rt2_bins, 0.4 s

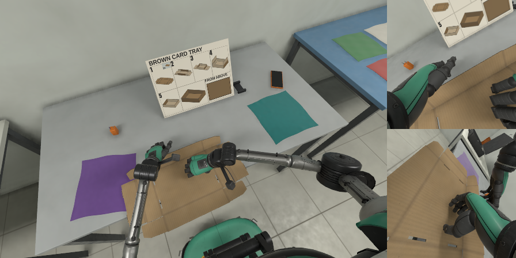R 435 31 824, 20 -3 -98, 13 99 -1, 48, tips 15 18 125, 24 87 126, 4 75 125, -12 75 122, -28 78 109. L 529 148 853, -1 -24 -97, -100 2 1, 0, tips 64 -96 80, 23 -81 105, 5 -84 111, -13 -78 106, -32 -69 91. Base. Camera 201 110 1601, 49 -15 -86, -34 -94 -4

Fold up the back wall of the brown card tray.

0 110 126 127 133 160 140 142 128 128 128 126 122 127 128 128 128 128 128 128 128 128 128 125 124 119 128 128 128 255 128 128 128 128 128 128 128 128 128 128 128 128 128 128 128 128 128 128
